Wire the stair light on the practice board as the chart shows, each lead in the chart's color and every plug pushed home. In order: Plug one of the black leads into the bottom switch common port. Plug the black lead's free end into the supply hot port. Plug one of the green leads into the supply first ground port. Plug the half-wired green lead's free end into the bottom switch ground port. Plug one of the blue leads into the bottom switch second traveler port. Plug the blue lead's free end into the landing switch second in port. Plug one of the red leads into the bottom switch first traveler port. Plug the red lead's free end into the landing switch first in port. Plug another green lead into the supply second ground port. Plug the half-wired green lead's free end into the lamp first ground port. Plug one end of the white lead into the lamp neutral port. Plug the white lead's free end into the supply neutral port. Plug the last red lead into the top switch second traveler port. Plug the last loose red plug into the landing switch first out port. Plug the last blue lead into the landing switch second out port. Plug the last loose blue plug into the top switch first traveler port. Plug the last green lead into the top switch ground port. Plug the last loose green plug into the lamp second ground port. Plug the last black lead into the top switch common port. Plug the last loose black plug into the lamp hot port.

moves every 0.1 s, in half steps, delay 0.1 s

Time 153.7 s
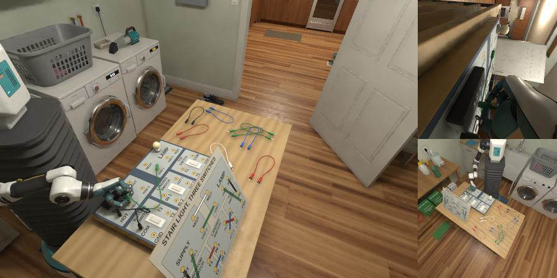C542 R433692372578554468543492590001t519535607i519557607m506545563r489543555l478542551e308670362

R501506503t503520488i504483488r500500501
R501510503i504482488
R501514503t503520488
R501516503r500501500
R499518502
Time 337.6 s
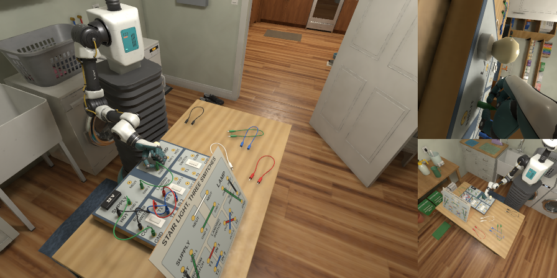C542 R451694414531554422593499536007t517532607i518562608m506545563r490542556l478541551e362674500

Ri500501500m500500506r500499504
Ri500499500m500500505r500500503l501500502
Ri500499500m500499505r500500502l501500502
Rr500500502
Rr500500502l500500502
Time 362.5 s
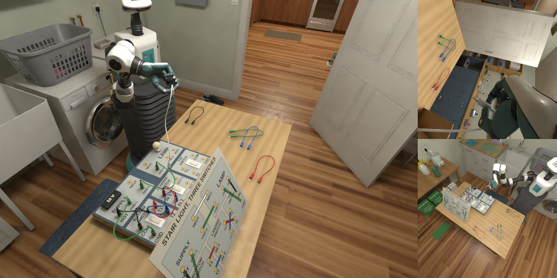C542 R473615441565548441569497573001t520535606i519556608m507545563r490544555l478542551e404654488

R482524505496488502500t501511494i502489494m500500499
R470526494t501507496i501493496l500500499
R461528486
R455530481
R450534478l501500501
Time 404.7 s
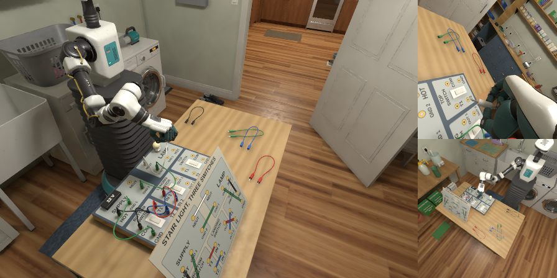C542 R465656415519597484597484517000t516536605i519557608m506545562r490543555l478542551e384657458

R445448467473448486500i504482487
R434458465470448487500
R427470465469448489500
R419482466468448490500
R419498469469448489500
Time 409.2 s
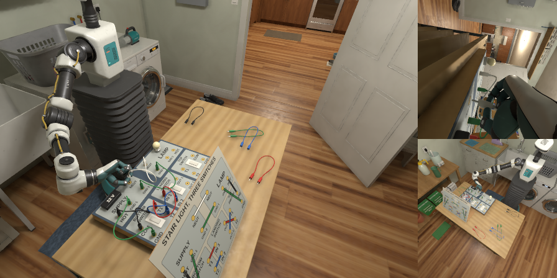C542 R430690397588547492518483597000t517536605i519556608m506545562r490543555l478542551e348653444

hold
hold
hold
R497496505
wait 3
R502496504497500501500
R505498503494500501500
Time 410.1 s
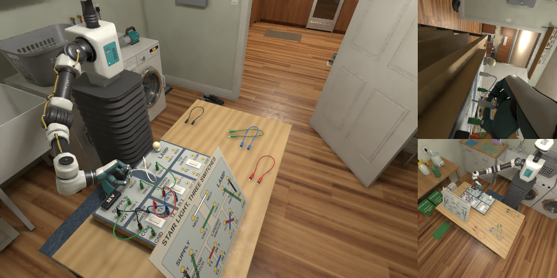C542 R429690397588547492518483597000t517536605i519556608m506545562r490543555l478542551e347653444

hold
hold
hold
Rt502512495i502488493
hold
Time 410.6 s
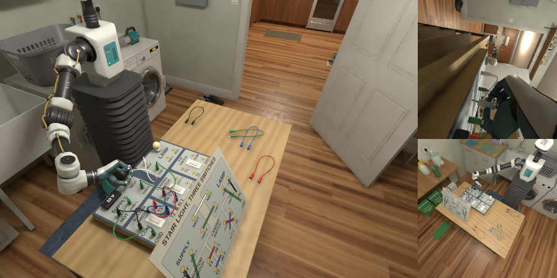C542 R430690397588547491518485597000t517536605i519556608m506545562r490543555l478542551e347653444

R498500503t502510495i501489493
R498502503i497490494
R498502506
R498500506t504509496
hold
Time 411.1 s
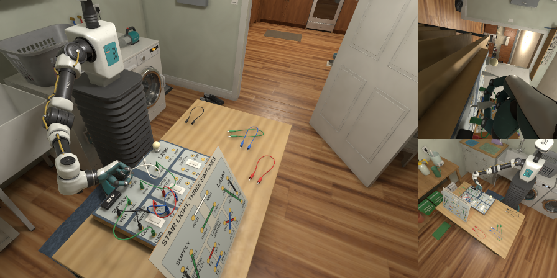C542 R430691397588547491518485597000t515536605i523556608m506545562r490543555l478542551e348653444

R499498504t505510495i499489493
Rt505512494i499488492
Rt506513494i500486491
hold
Ri501487492
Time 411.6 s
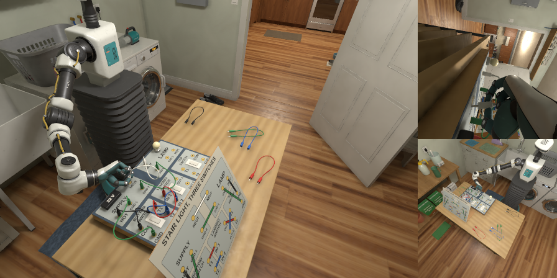C542 R430691397588547491518485597000t515537604i520556608m506545562r490543555l478542551e348653444

hold
hold
hold
hold
hold
R497498505501500506500
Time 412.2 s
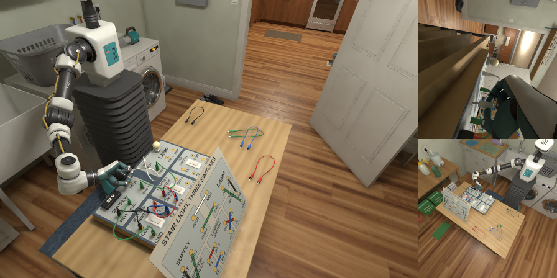C542 R430691397588547491518485597000t515536605i519556608m506545562r490543555l478542551e348653444

R494498505500500510500
R491498506502500511500
R491500506502502511500
Rt504513494
R495500504501500503500
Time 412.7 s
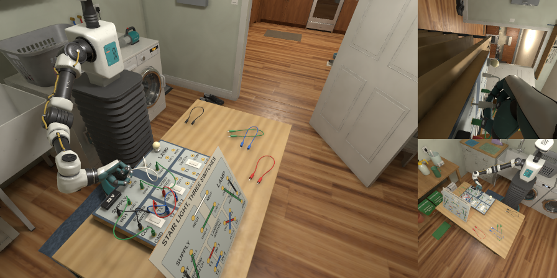C542 R429691397584553491519486597000t515536605i518556608m506545562r490543555l478542551e347653444

R495500504
hold
hold
hold
R496494502504500498500
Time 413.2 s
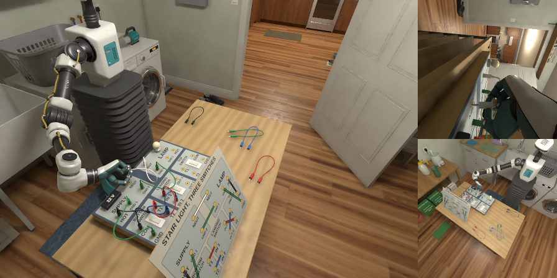C542 R429691397583554492519486597000t514537604i518556608m506545562r490543555l478542551e347653444

R496490502508502496500
R499492502515502493500
R499494502521500490500t503509496i502490494
R502496501523500487500t502505499i501493497
R501498506518500491500
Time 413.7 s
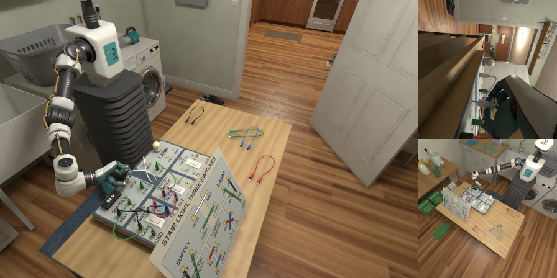C542 R428691397586551497519475595000t516536605i518556608m506545562r490543555l478542551e351651444

R500496510508500496500t502506498
R499494509t502508497i502492496
hold
hold
Ri501492495
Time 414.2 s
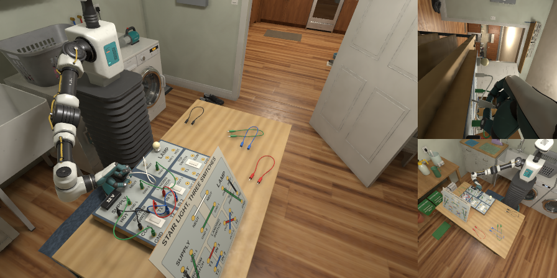C542 R429691397588547501517466593001t516535606i519557609m506545562r490543555l478542551e359647443

R501494506494500501500
R505492506480498501500
R508490510470496501500
R507492512477496499500t502508496
Rt502509496i501491495
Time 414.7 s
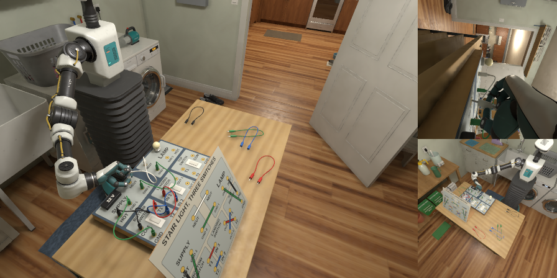C542 R430691397588548496516478596001t516535606i519556609m506545563r490543555l478542551e352651444

Rt502510495i501490494
hold
R499494504
hold
R498494503497500501500
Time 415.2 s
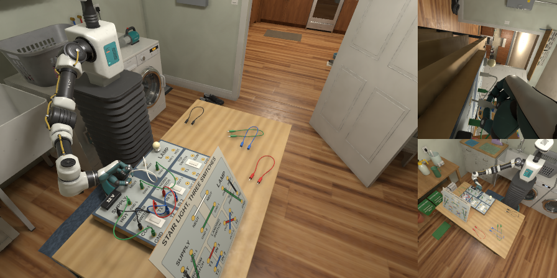C542 R431690397588547495515482597000t517536605i518556608m506545562r490543555l478542551e351652444

R496494502492500502500
R497494505490500500500
R497494505
hold
hold
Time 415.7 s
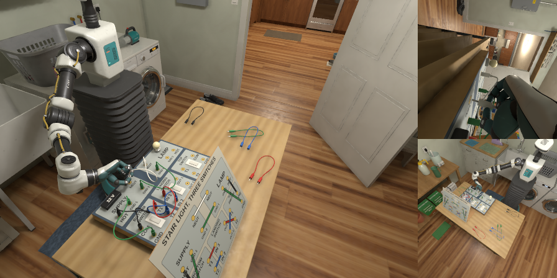C542 R430690397588547493515487598000t517536605i518556608m506545563r490543555l478542551e349652444

hold
R501496503
R501498503
R499502504
R499502504
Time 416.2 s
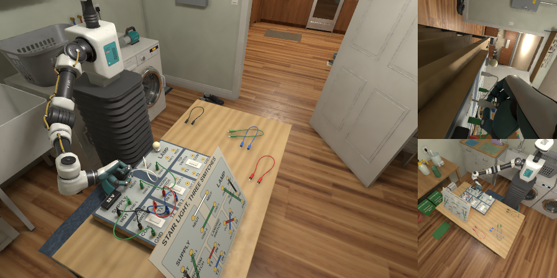C542 R430690397588547493515486598000t517536605i518556608m506545562r490543555l478542551e350652444

R499502504
hold
R498498506
hold
hold
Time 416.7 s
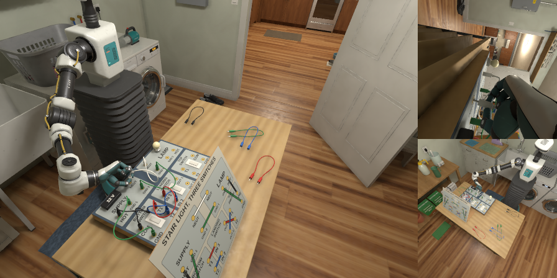C542 R430691397588547493515486598000t516536605i518556608m506545563r490543555l478542551e350653444

hold
R495496504501500506500
R491496503500500510500
R489498505499500512500t502511494i502489493
R489500505500500510500t502512494i502488493
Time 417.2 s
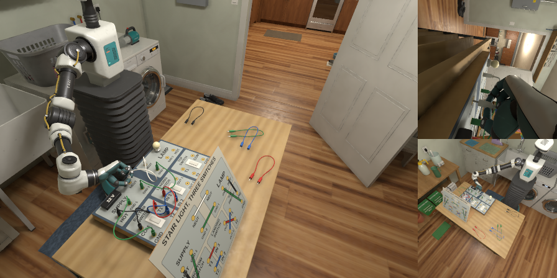C542 R429691397586551493515487598000t516536605i518556608m506545563r490543555l478542551e350652444

R492500504502500508500t502513493i503487492
Rt503513494i502486491
hold
hold
R498498503
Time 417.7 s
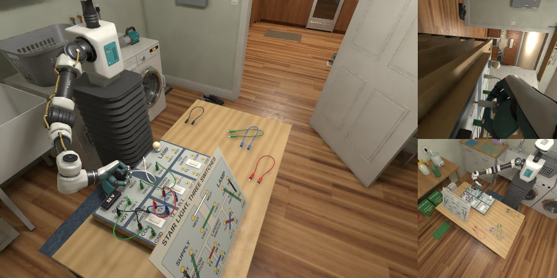C542 R428692397583555494516487598000t516537605i518556608m506545562r490543555l478542551e350652444

hold
R498502503t504517491i504482488
R499506504t504518490i504481487
R501510503t504518489
R499514502i504482487
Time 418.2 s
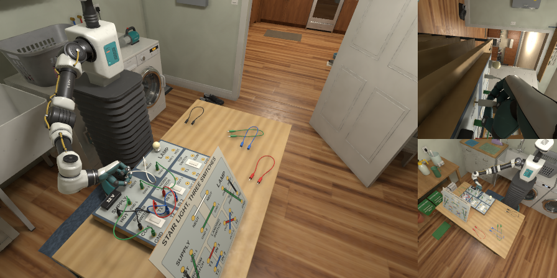C542 R429693397584555494516487598000t516541604i519551606m507546561r490543555l478542551e350652444

R493518500t505516490i504483489
R492520502i504483488
R493526500t505517489
R493530500t505518488i504482486
R494532501
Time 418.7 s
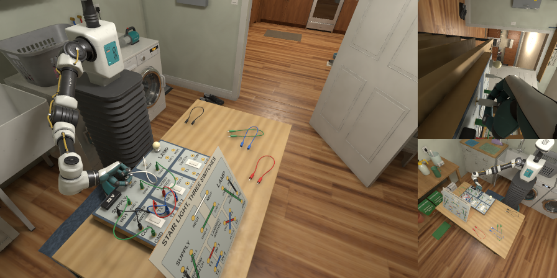C542 R429693397584554494516487598000t515542605i519551607m506546560r490543555l478542551e354651444

R494532501t505518488
hold
R494532501500500500500t505518487
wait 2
R494514501
R494500501t504511492i502489491r500499502l500499501
